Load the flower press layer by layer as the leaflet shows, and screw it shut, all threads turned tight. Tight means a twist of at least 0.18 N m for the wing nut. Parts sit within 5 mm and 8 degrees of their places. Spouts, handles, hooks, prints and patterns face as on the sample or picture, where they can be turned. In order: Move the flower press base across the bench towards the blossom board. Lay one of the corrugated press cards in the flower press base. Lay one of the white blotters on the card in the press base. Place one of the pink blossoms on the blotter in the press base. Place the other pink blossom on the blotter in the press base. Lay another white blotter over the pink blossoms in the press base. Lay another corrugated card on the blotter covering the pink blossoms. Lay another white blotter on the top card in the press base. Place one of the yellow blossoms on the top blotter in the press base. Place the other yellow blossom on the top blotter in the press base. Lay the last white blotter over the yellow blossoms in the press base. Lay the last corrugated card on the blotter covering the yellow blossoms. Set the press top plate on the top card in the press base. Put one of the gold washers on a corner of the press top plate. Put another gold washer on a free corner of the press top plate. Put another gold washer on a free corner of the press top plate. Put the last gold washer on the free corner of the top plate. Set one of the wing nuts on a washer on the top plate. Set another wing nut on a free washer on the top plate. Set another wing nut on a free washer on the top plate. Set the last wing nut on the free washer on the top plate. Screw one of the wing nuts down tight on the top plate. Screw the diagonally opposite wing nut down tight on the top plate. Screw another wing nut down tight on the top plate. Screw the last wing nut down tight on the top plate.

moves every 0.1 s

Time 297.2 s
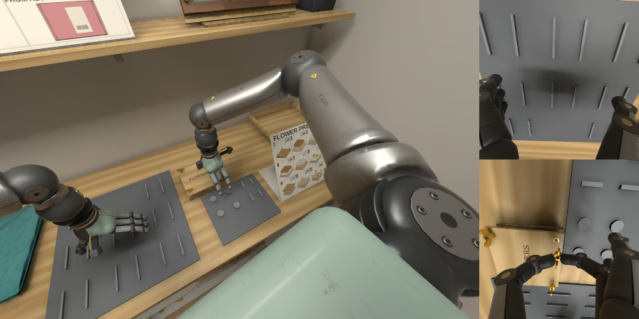C549 R474653357499600499561500421006t500486629i523582643m500509631r477582643e539544352 L402648294500600500412500453126t500592634i523410636m500410636r477410637e371543236 E466549

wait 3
R501500499
hold
hold
R501499500
hold
hold
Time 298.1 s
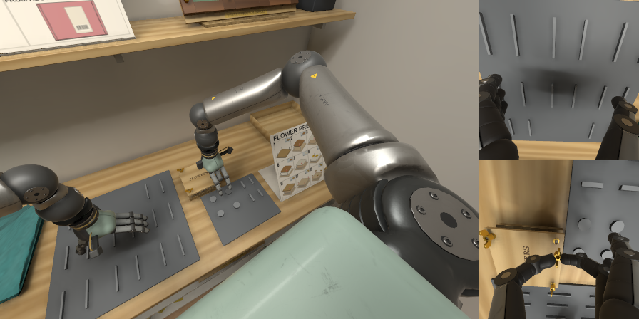C549 R474653357499600499561500421006t500486629i523582643m500509631r477582643e539544352 L402648294500600500412500453126t500592634i523410636m500410636r477410637e372543236 E466549

R502501500500498500500
R502503501500497500500
R502504502500496499500
R503503502501496499500
